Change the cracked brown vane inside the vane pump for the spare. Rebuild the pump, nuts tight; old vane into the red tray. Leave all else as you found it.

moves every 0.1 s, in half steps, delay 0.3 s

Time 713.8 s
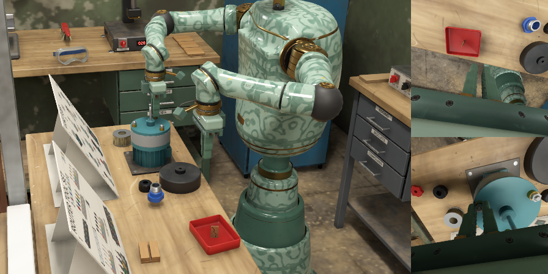C527 R464713705500600500521500402012e466654777 L507694598500600500467500594010e577644580

R502500499500602500500
R502500499500606500500
R502500499500606500500
R502500499500604500500
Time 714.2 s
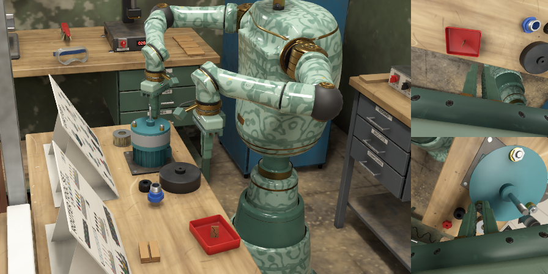C527 R464713705500600500445500417012e465648776 L507694598500600500467500594010e577644580

R502500499500604500500
R502500499500606500500
R502500499500604500500
R502500499500604500500
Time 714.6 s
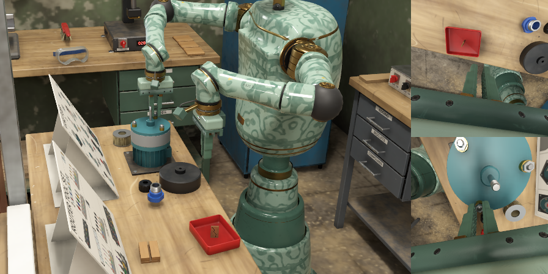C527 R464713705500600500402500483012e466642775 L507694598500600500467500594010e577644580

R502500501500606500500
R502500501500604500500
R502500501502604499500
R502500499502604499500
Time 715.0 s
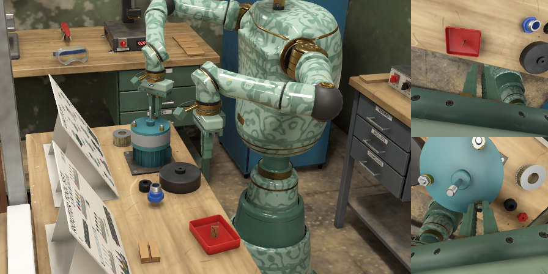C527 R464713705500600500420500559012e466635773 L507694598500600500467500594010e577644580

R502500499500604500500
R502500501500606500500
R502500501500606500500
R502500501500580500500
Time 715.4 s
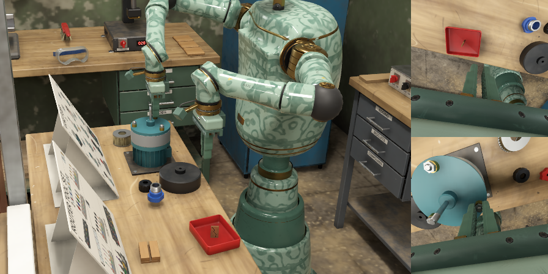C527 R464713705500600500486500599012e468628770 L507694598500600500467500594010e577644580

R502500501500536500500
hold
hold
R502500501500500500511
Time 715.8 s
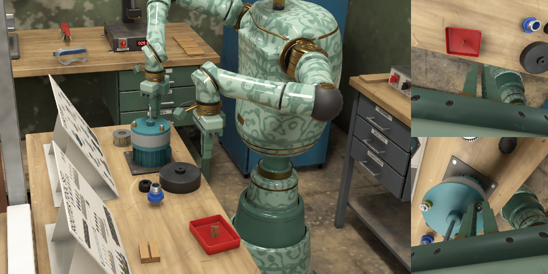C527 R464713705500600499550500586012e470622767 L507694598500600500467500594010e577644580

hold
hold
R500498500
R498498501500492500500
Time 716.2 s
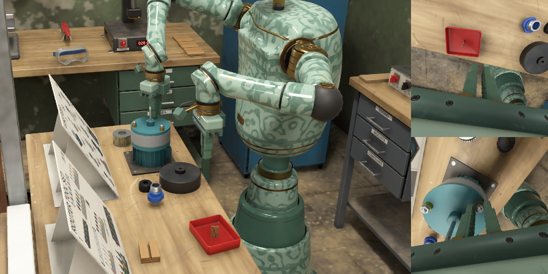C527 R464714705500600499552500585023e470621767 L507694598500600500467500594010e577644580

R500498500500454500500
R500498500500414500500
R500500500500398500500
R500500500500394500500
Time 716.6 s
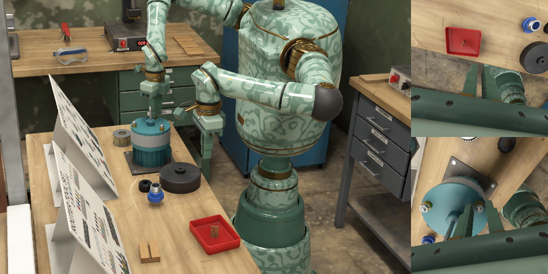C527 R464713705500600500546500589023e470622767 L507694598500600500467500594010e577644580

R502500499500394500500
R500500500500396500500
R501500502500394500500
R501500502500396500500
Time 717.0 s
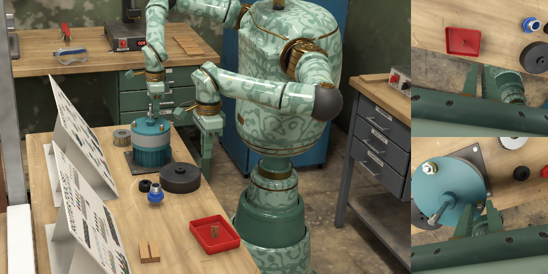C527 R464713705500600500470500596023e468629770 L507694598500600500467500594010e577644580

R502500499500396500500
R502500499500396500500
R501500502500396500500
R501500502500396500500
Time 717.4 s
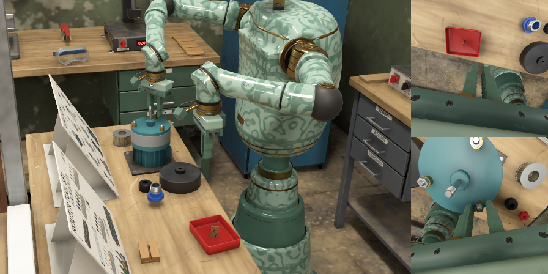C527 R464714705500600500410500545023e466636773 L507694598500600500467500594010e577644580

R500500500500396500500
R502500499500396500500
R502500499500396500500
R500500500500394500500
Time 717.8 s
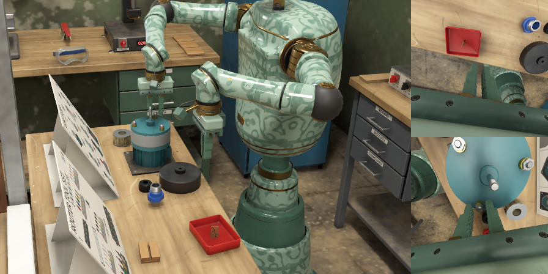C527 R464714705500600500406500467023e466643775 L507694598500600500467500594010e577644580

R501500502500394500500
R501500502500396500500
R500498500498396501500
R502498499498396501500
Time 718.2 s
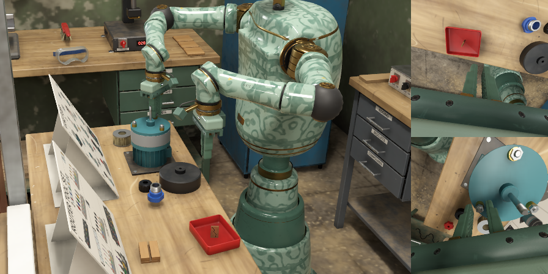C527 R464714705500600500459500409023e465649776 L507694598500600500467500594010e577644580

R502500499500396500500
R502500499500396500500
R502500499500394500500
R501500502500394500500
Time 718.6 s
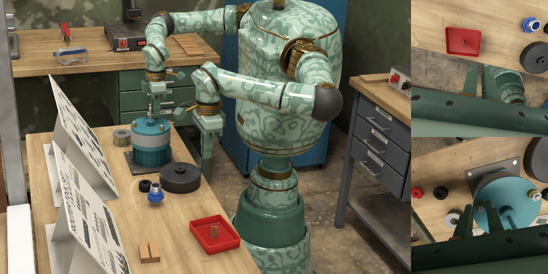C527 R464714705500600500537500407023e466655777 L507694598500600500467500594010e577644580

R501500502500396500500
R500500500500404500500
R502500499500440500500
R500500500500480500500
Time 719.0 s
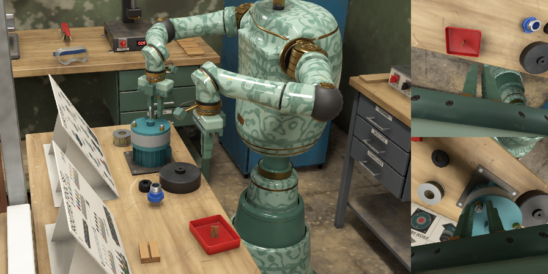C527 R464714705500600500593500463023e467661777 L507694598500600500467500594010e577644580

hold
hold
R502498501500502500477
hold
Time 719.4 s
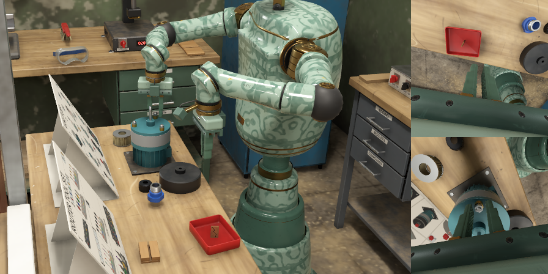C527 R464714705500600500600500499023e468664777 L507694598500600500467500594010e577644580

hold
hold
R502500499500508500500
R502500499500546500500
R502500499500586500500
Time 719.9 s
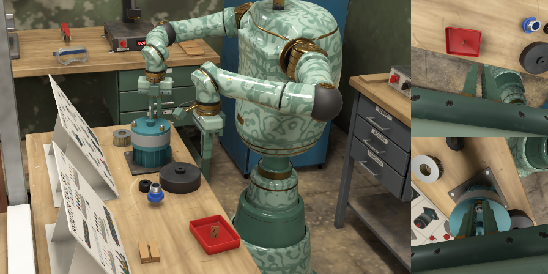C527 R464714705500600500600500498012e467664777 L507694598500600500467500594010e577644580

R502500501500604500500
R502500501500606500500
R502500501500608500500
R502500499500608500500
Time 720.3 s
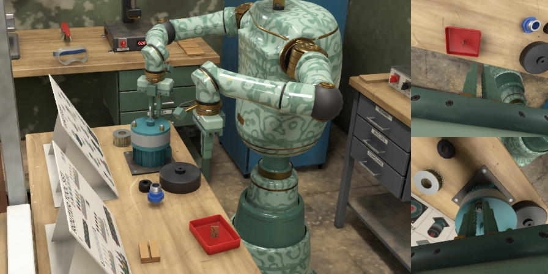C527 R464714705500600500593500464012e467662777 L507694598500600500467500594010e577644580

R502498499500606500500
R502498499500608500500
R502498499500608500500
R502498499500608500500
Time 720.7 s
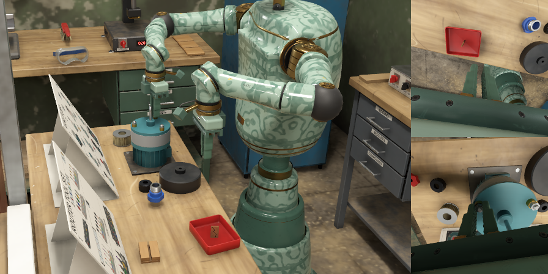C527 R464714705500600500537500407012e466655777 L507694598500600500467500594010e577644580

R502498499500608500500
R502498499500608500500
R502498499500608500500
R502498499500608500500
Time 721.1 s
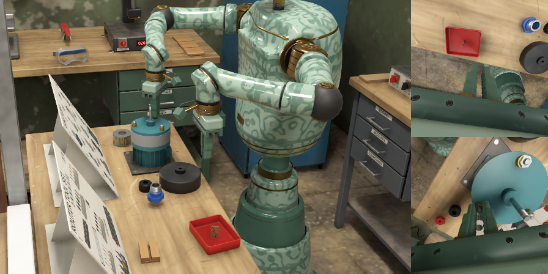C527 R464714705500600500457500410012e466649776 L507694598500600500467500594010e577644580

R502498499500608500500
R502498499500608500500
R502498499500608500500
R502498499500610500500
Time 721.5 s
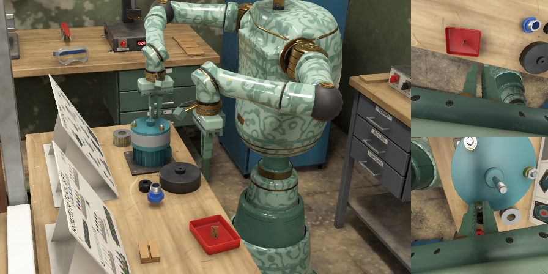C527 R464714705500600500405500470012e466642775 L507694598500600500467500594010e577644580

R502498499500608500500
R502498499502608499500
R502498501502608499500
R502498501500608500500
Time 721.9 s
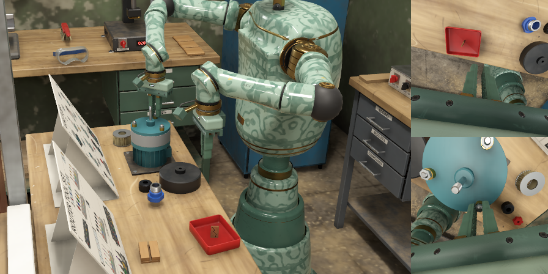C527 R464714705500600500414500550012e466636773 L507694598500600500467500594010e577644580

R502498501500608500500
R502498501500600500500
R502498499500564500500
R501498502502524499500
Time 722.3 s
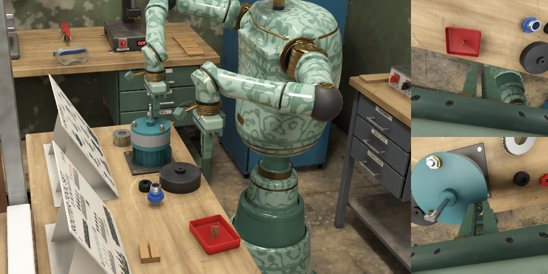C527 R464714705500600500478500598012e468629770 L507694598500600500467500594010e577644580

hold
hold
R501498502500500500511
hold
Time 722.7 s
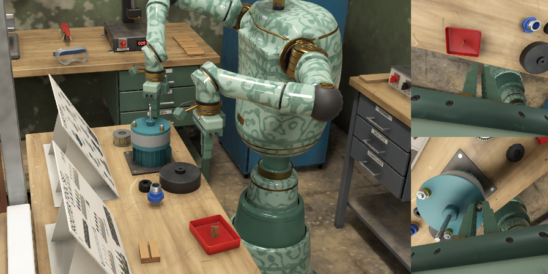C527 R464714705501600500526500596012e469624768 L507694598500600500467500594010e577644580

hold
R500500500
R502498499
R502488499
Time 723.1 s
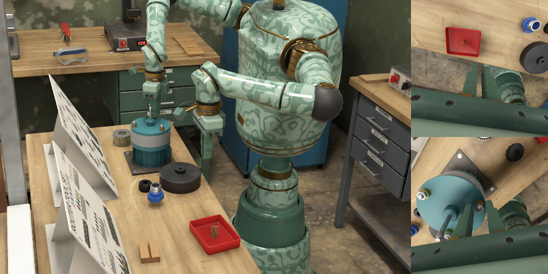C527 R464713705501600500527500596023e469624768 L507694598500600500467500594010e577644580

R500472500
R500450500
R501434502
R501434502
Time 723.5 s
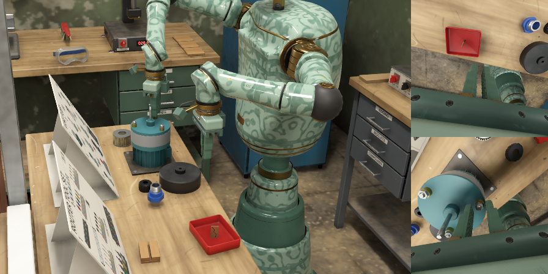C527 R464712705501600500527500596023e469624768 L507694598500600500467500594010e577644580

R497448503
R486474508
R474500518500500500540
R458526527500500500540
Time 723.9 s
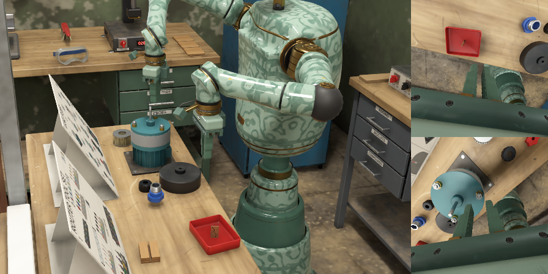C527 R464698705501600499527500596023e472616771 L507694598500600500467500594010e577644580

R448546535500500500540
R445560538
R445568538501494502500
R446572537501468502500
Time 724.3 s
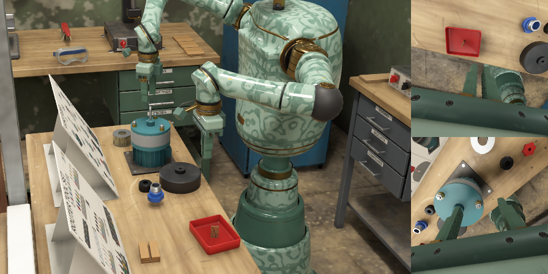C527 R457700709501600500527500596064e471617775 L507694598500600500467500594010e577644580

R448574537500442500500
R450576534498428501500
R453578531499424502500
R462576526499426502500
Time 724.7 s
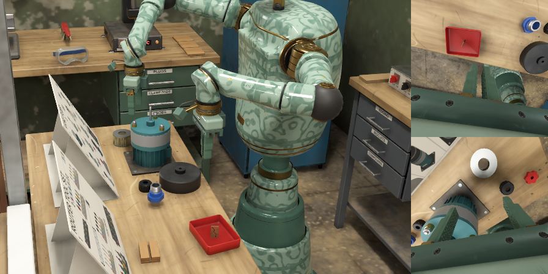C527 R444716718501600500510500599081e467630779 L507694598500600500467500594010e577644580

R470568519498434501500
R481550512499452502500
R491532505501470502500
R498514501501486502500
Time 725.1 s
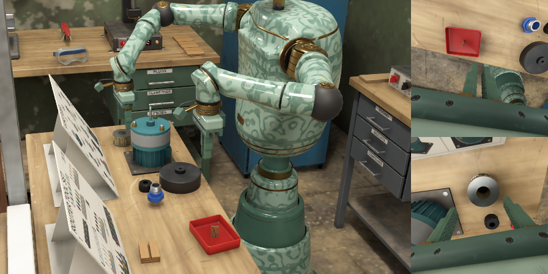C527 R435733724501600500456500590081e466647782 L507694598500600500467500594010e577644580

R500504500
hold
hold
R500506500
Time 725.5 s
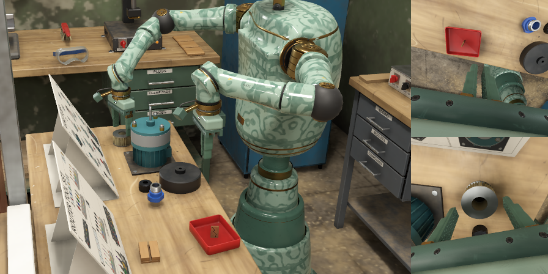C527 R433739725500600500440500580081e466654781 L507694598500600500467500594010e577644580

R500514500
R502524499e500510492
R502530499e501514489
R500526500e502514493
R500516500
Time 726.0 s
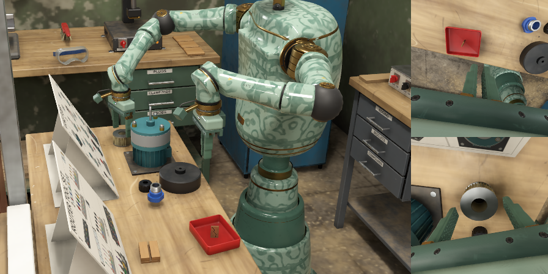C527 R432741726500600500440500580081e466655781 L507694598500600500467500594010e577644580

hold
hold
R501500502498500501460
R501500502498500501460
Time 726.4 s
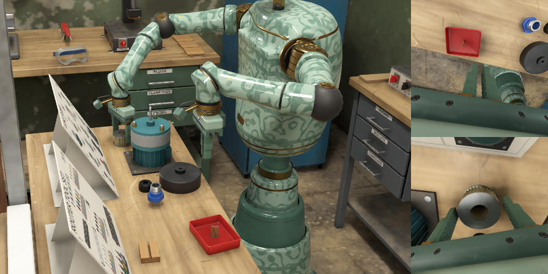C527 R432746725500600500440500580081e466657779 L507694598500600500467500594010e577644580

R502498499500500500460
R500498500500500500490
R500498500500500500490
R500494500500500500490
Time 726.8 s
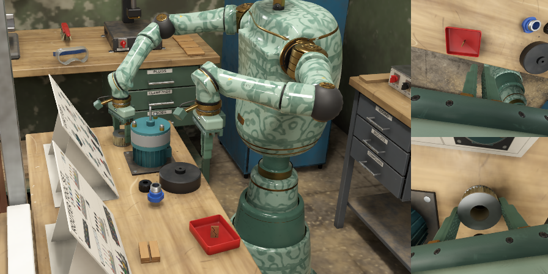C527 R432746726500600500440500580067e466658780 L507694598500600500467500594010e577644580

R502488499
R502480501
R501476502
R500478500
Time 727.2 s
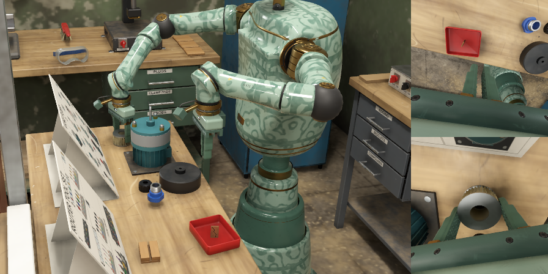C527 R432746725500600500440500580067e466657780 L507694598500600500467500594010e577644580

R502486499
R500492500
hold
hold
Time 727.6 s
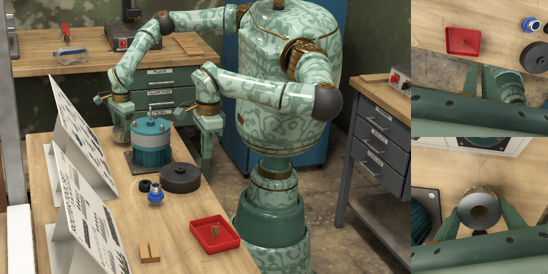C527 R432742726500600500440500580067e466655781 L507694598500600500467500594010e577644580

hold
R502484499500502500500
R502466499
R503438497500504500500
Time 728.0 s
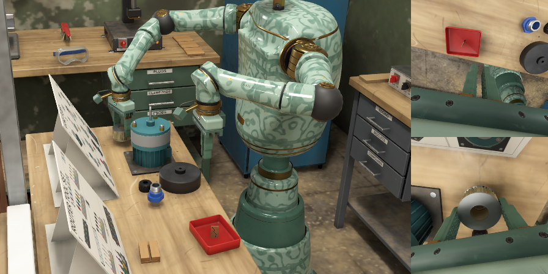C527 R432741726500600500440500580067e466654781 L507694598500600500467500594010e577644580

R510416491500506500500
R516404483502508499500
R520398477501508498500e502436493
R528398467499508498500e505434490
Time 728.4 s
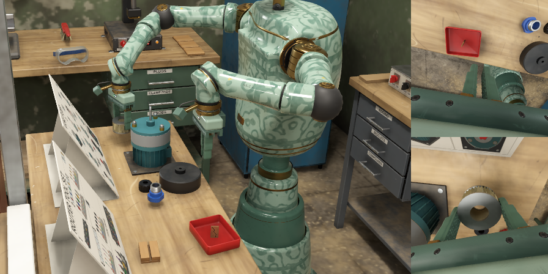C527 R433731725499600499442500581067e466650783 L507694598500600500467500594010e577644580

R535406458499508498500e507434481
R543414449502508499500
R550420443502508499500
R556432435500508500500
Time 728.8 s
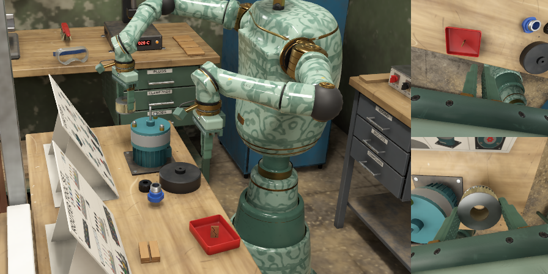C527 R438709719500600499447501585067e467636783 L507694598500600500467500594010e577644580

R560444430499508498500
R562462429499506498500
R559482432500506500500
R545508449500506500500
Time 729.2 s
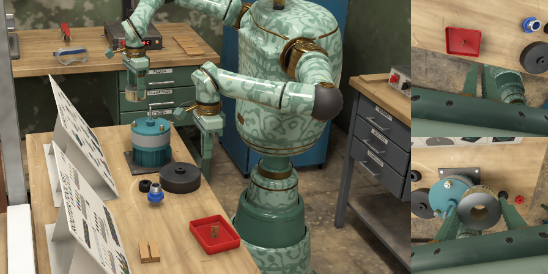C527 R449693705500600500452500588067e469623775 L507694598500600500467500594010e577644580

R526530469
R511552488498502499500
R504566499
R501558502
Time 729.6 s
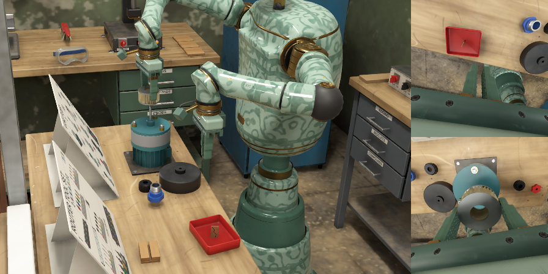C527 R460692692500600500456500590067e472619762 L508694598500600500467500594010e577643580

R501538502
R502518499
hold
hold
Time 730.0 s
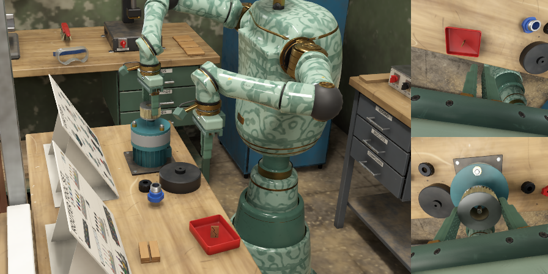C527 R461704692501600500457501590067e470626760 L507694598500600500467500594010e577644580

hold
R501504502
R501508502
R501512502501500502500
R501510502
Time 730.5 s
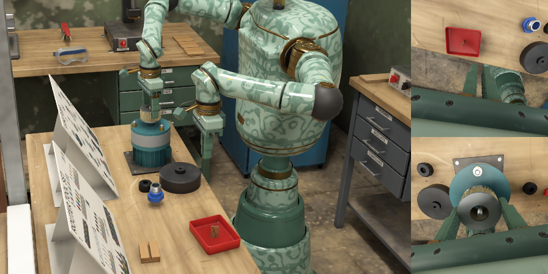C527 R461706692500600499457501590067e469627760 L507694598500600500467500594010e577644580

R502506501
hold
hold
hold
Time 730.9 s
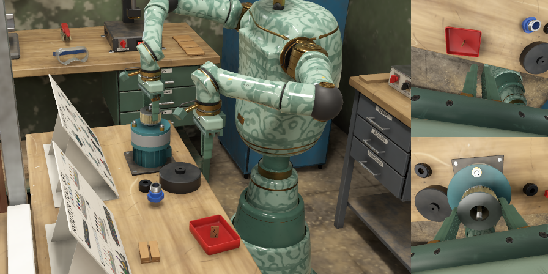C527 R461708692500600500457500590067e469628759 L507694598500600500467500594010e577644580

R500506500
R500514500
R501516502
R501512502
hold
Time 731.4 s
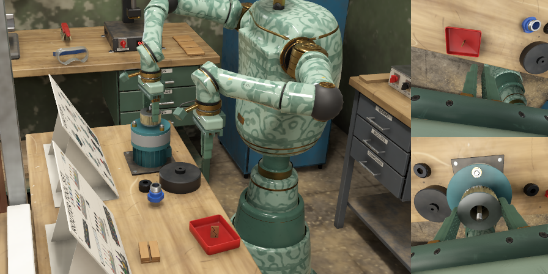C527 R461709692500600500457500590067e469629759 L507694598500600500467500594010e577644580

R502502499
hold
hold
R502502499500500500515
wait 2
